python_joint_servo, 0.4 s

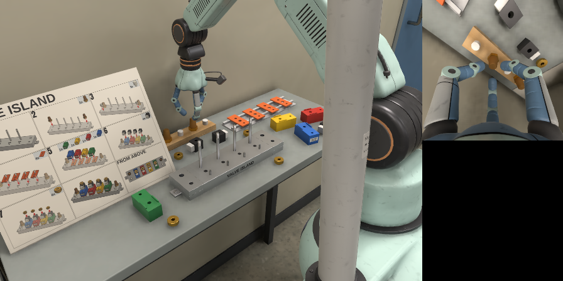R joints -1 33 91 0 46 -102, 546 8 82, 5 0 -100, -22 98 -1, 33, tips 0 -25 146, 22 12 146, -21 12 146. Torso joints 280. Base. Camera -241 555 586, 66 -52 -54, -63 -77 -3
arm.servo_j([-0.013, 0.582, 1.580, 0.003, 0.797, -1.782])
arm.gripper.move(0.033)
arm.move_thumb(0.000, -0.025, 0.146)
arm.move_index(0.022, 0.012, 0.146)
arm.move_middle(-0.021, 0.012, 0.146)
torso.move(0.280)
base.move(0.000, 0.000, 0.000)

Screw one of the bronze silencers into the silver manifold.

arm.servo_j([-0.013, 0.621, 1.589, 0.003, 0.747, -1.783])
arm.gripper.move(0.034)
arm.move_middle(-0.022, 0.012, 0.146)
